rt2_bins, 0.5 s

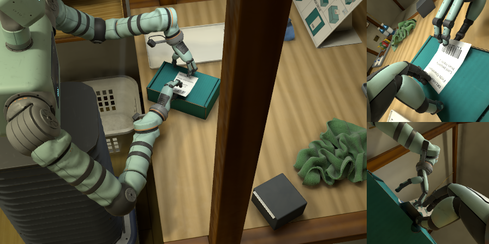R 446 90 895, 58 61 -54, 30 46 84, 22, tips 13 22 105, 18 57 106, 3 57 105. L 483 194 886, -9 9 -99, -72 69 13, 49, tips 13 -9 104, 18 -70 106, 3 -70 105. Base. Camera 309 -953 2082, 9 60 -79, 99 -17 -1

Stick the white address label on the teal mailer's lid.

0 132 134 131 128 128 128 186 128 128 128 128 128 128 128 128 128 128 128 128 128 128 128 95 128 128 128 128 128 128 128 128 128 128 128 128
